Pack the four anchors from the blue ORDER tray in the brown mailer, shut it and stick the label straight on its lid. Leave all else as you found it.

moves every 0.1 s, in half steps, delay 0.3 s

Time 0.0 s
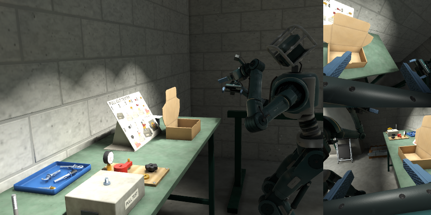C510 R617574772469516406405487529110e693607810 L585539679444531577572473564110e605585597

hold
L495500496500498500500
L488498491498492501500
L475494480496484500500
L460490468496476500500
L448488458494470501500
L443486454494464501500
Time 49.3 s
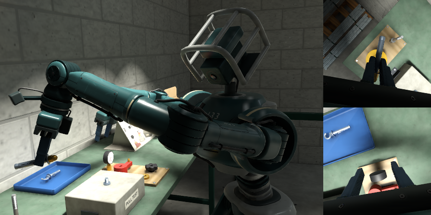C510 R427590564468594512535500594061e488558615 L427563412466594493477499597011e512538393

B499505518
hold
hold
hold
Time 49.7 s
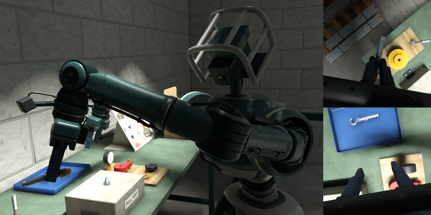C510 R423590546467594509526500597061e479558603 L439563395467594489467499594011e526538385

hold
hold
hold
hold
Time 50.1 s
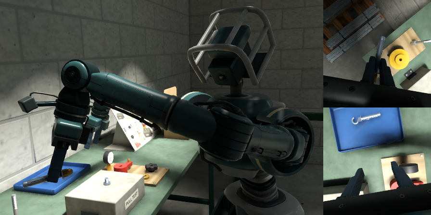C510 R423590546467594509526500597061e479558604 L439563395467594489467500594011e525538386

R496502500500496500500
R489502502502490499500
R480504505504482500500
R470508504504474500500
R464510505504468500500
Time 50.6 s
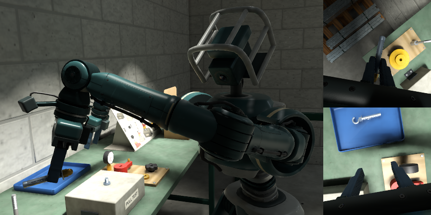C510 R423590546467594508524500597061e479558604 L439563395467594489467500594011e525538385

R462510506505464501500
R462508506505464501500
R462508506506464499500
R461510504506464499500
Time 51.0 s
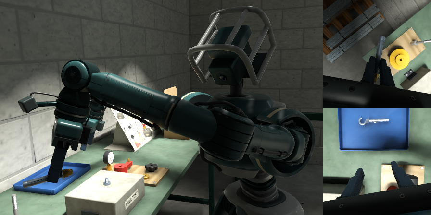C510 R416592547466594505502496600061e478558603 L439563395467594489467500594011e525538385

R461510504505464501500
R462508506505466501500
R462508506507466500500
R462510506507464500500
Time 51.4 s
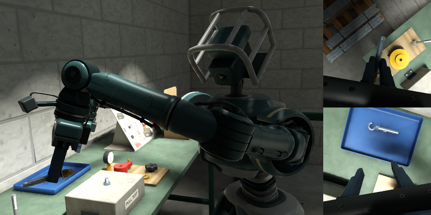C510 R407595548466594499475492596061e476559601 L439563395467594489467500594011e525538385

R462510506507464500500
R460508507504464500500
R462508506504464500500
R462510506507464500500
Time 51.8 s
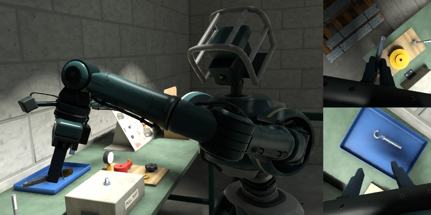C510 R398597550467594495450487585061e473559599 L439563395467594489467500594011e525538385

R462510506507464500500
R463510508505464501500
R463508508505464501500e481494476
R462508506507464500500
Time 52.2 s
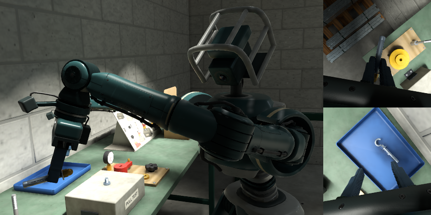C510 R391599551470595491430485570061e470559595 L439563395467594489467500594011e525538385

R462508506507466500500
R466508506507468500500
R471506505504470500500
R479506503503478501500
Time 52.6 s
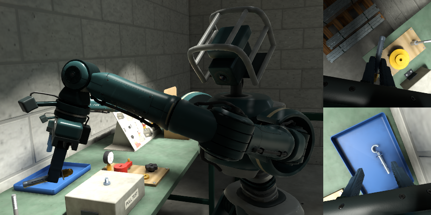C510 R381601552474596487412482544061e464559588 L439563395467594489467500594011e525538385

R486504504503488501500
R492502502503494501500
hold
hold
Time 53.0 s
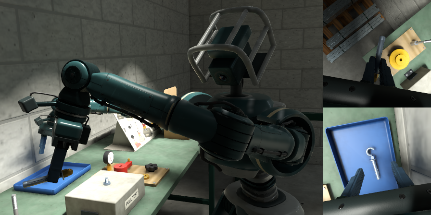C510 R375603553477596485405481526061e460559582 L439563395467594489467500594011e525538385

hold
hold
R501506502500500500495
R502516503500500500482
R505532504
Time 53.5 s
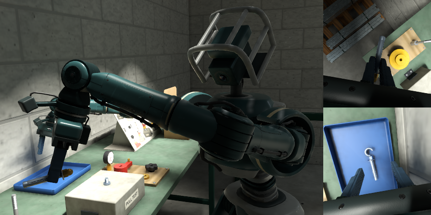C510 R375603554477596485405481524061e460559581 L439563395467594489467500594011e525538385

R507546508500500500481
R508556509
R508560509500500500491
R504558507
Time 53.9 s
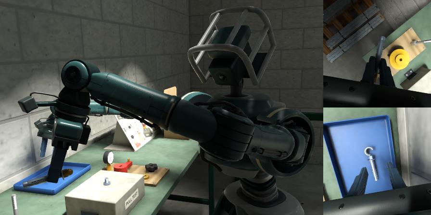C510 R375607554477596485405481524043e460560582 L439563395467594489467500594011e525538385

R502554503
R500542500
R500530500
R500514500
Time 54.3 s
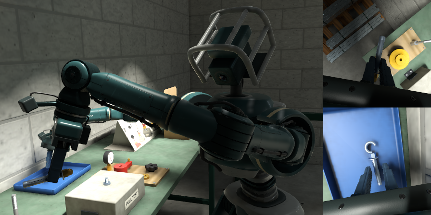C510 R377621556477596485405481524025e462566585 L439563395467594489467500594011e525538385

hold
R500506500500500500475
hold
hold
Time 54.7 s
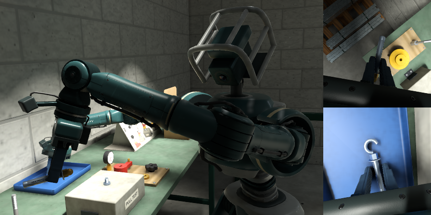C510 R377626556476596485405481524025e462567584 L439563395467594489467500594011e525538385

hold
hold
hold
hold
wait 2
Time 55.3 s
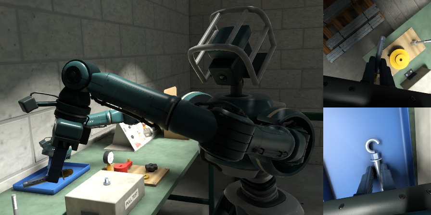C510 R377626556476596485405481524013e462567585 L439563395467594489467500594011e525538385

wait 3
R501490502
R502476499499502498500
R509450492497504499500
R520432483497506499500
R542432469497514499500
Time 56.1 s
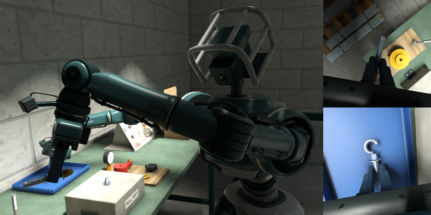C510 R377626556477596485405481524012e462567585 L439563395467594489467500594011e525538385

R561440450495520499500
R570446445492522498500
R569448444491524496500
R569448444493524495500e515482514
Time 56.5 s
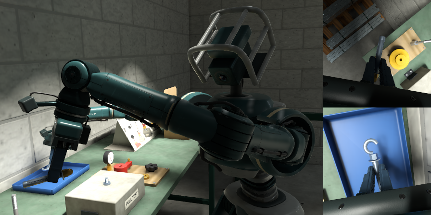C510 R384611551476596485407482533012e466562591 L439563395467594489467500594011e525538385

R571448443494524497500
R571448443494524497500
R571446443494524497500
R571446443492522498500
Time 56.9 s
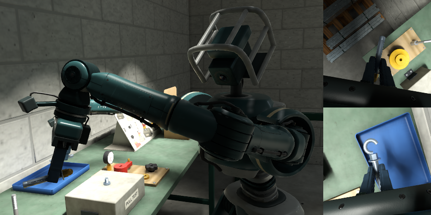C510 R397601540474595484413485548012e469560595 L439563395467594489467500594011e525538385

R571446443492522498500
R570448445493524495500
R570446445494524497500
R572446444494522497500e482468473
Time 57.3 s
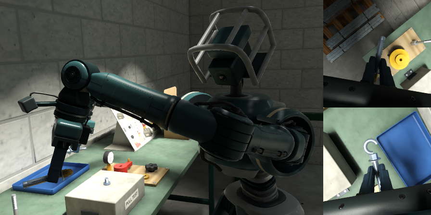C510 R415588526472595484425489565012e469556595 L439563395467594489467500594011e525538385

R573446446494522497500e481468472
R572444449494522497500e479466464
R571446452494522497500
R568448458495520499500
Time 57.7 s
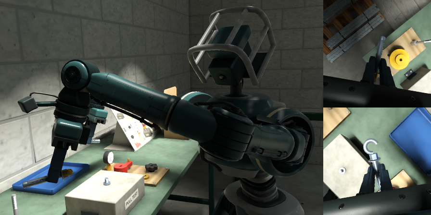C510 R430576514471594484438494578012e465550589 L439563395467594489467500594011e525538385

R561454465495516499500
R543466475496512498500
R527480487497508499500e500476488
R512492493e503484498
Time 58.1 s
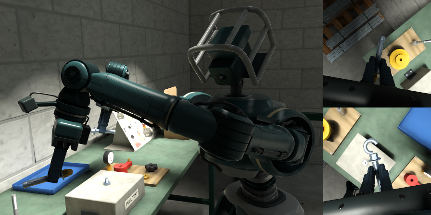C510 R446564504469594485451498587012e461542580 L439563395467594489467500594011e525538385

R503498498
hold
hold
hold
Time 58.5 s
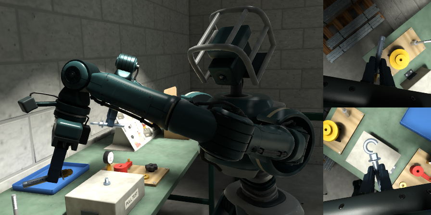C510 R451560501469594485455500589012e461539578 L439563395467594489467500594011e525537385

B499498498
B497495496
B496493495
B495491494
B494489492
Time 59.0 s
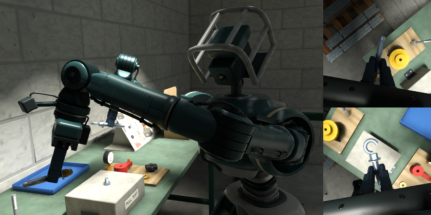C510 R451560503469594485456500590012e462539580 L438563397467594489468499595011e525538387

B492487490
B491486488
B489484486
B488481485
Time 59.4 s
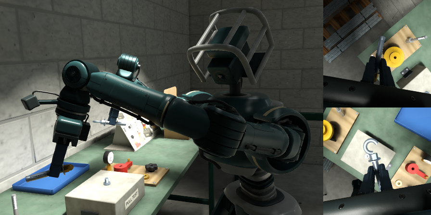C510 R451560510469594485457500590012e464539585 L437563404467594490470500595011e523538391

B487479484
B487477482
B486476481
B484474480
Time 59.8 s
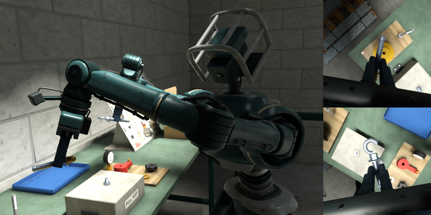C510 R454560526468594487462500592012e470539602 L434563421467594492474500597011e519538405

B482473478
B482471477
B481469476
B480468475
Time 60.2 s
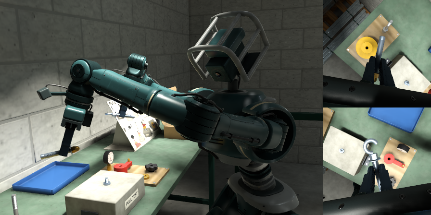C510 R457561543467594489467500594012e476539616 L431563439466594493480500598011e516538416

B480467473
B479466473
B478465472
B477465472
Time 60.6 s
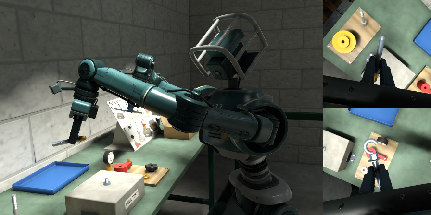C510 R463561567467594491474500597012e487539638 L429563466466594496487500599011e512538436

B477464471
B477463470
B476462469
B476461469
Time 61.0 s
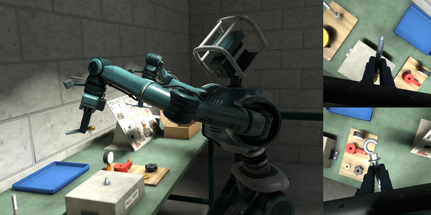C510 R473560598466594495484500599012e506539668 L430563500466594499497500600011e509537465

B476461470
B475461470
B475461469
B475461468
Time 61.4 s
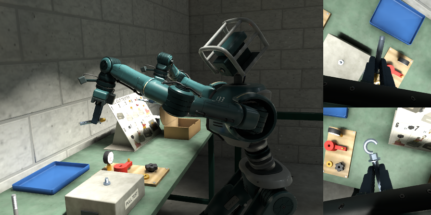C510 R486560626466594498493500600012e526539693 L433563533466594503507500600011e509537490

B476461469
B476462470
B476462470
B476463470
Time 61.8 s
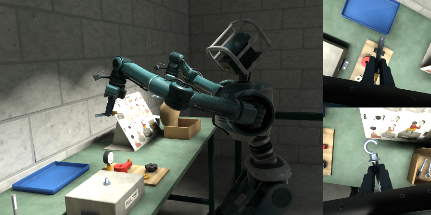C510 R500560650465594501502500600012e542539710 L439563562466594505515500599011e511537509

B477463470
B478464471
B478465472
B478466473
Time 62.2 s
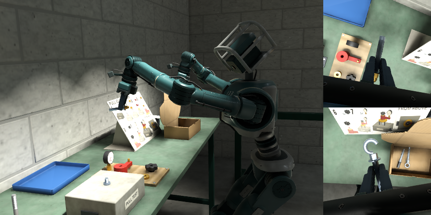C510 R517560675466594504511500599012e565539731 L449563593467594509524500597011e515537534

B479466474
B480467474
B481469475
B482471477
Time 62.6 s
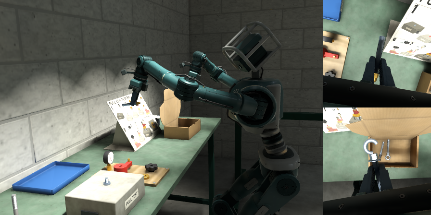C510 R537560699466594507521500598012e594539752 L462563623468594512533500594011e523537562

B483472478
B483474479
B484475480
B486477482
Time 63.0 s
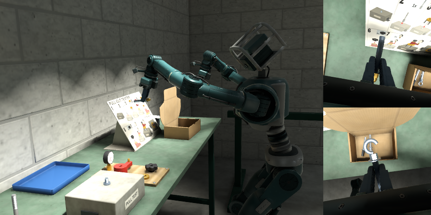C510 R554560716467594510528500596012e614539765 L473563646469594514540500592011e530537580

B487479483
B488481485
B490482486
B491484488
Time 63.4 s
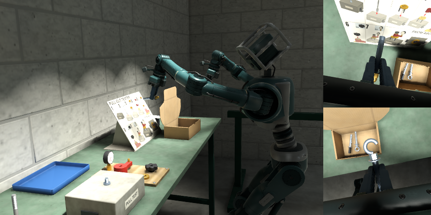C510 R568561728467594512533500594012e631539773 L483563663469594516546500589011e536537594

B492486489
B493489491
B494491493
B495493494
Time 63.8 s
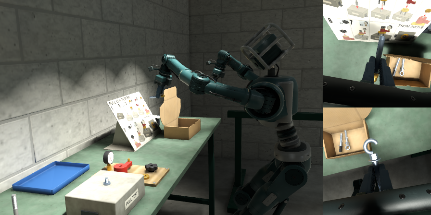C510 R578561736468594513537500593012e643539779 L491563675470594517549500587011e541538603

B497495496
B499497498
hold
hold
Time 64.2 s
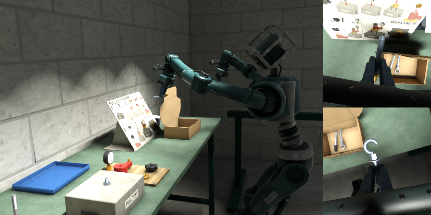C510 R583560739468594513539500592012e648539781 L494563679470594518551500586011e543537607

hold
hold
L512504500
L530508499502498499500
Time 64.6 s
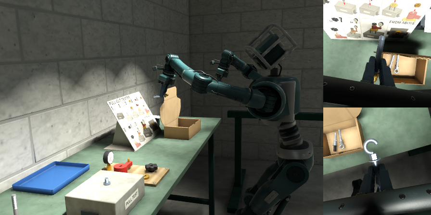C510 R583560740468594514539500592012e649539781 L495563680470594518551500586011e543538607

L553514499
L574522501503496498500
L588532504505496497500
L592542511505496497500
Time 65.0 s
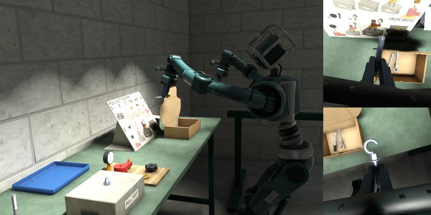C510 R583560740468594513539500592012e649539781 L501565680471594518550499587011e543539604

L578554531506494494500
L561562553506494494500
L541568566506494494500
L523570575507494496500
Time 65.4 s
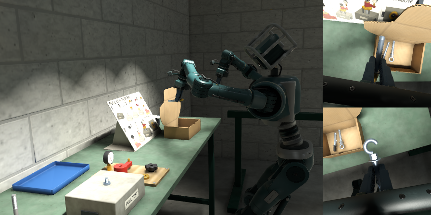C510 R583560739468594514539500592012e649539781 L520574684472593522546494588011e542543600

L510568580507494496500
L503566581506496499500
L500562576506496499500
L500556567505496497500
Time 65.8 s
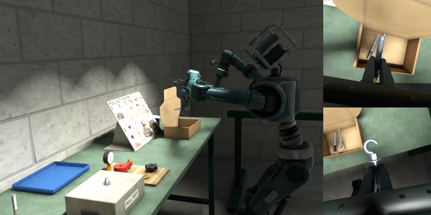C510 R583560740468594514539500592012e649539781 L526588697474593524543489590011e541547608

L499540549
L499524531503498501500
L498510513
hold
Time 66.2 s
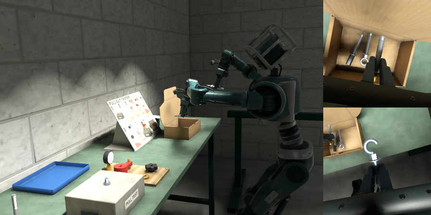C510 R583561740468594514539500592012e649539781 L526602714475593526540485591011e543555625

hold
L500498500
hold
hold
hold
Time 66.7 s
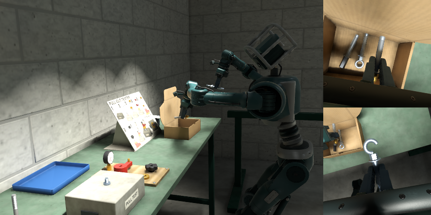C510 R583560740468594514539500592012e649539781 L526603716474593527539485591011e543556626

L501498502
hold
L500498500
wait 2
L500510500
L498526501
L498550504
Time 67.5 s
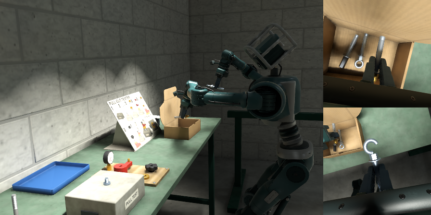C510 R583560740468594514539500592012e649539781 L526603716474593527539485591011e543556626

L498566504
L499574503
L499568503
L499550503
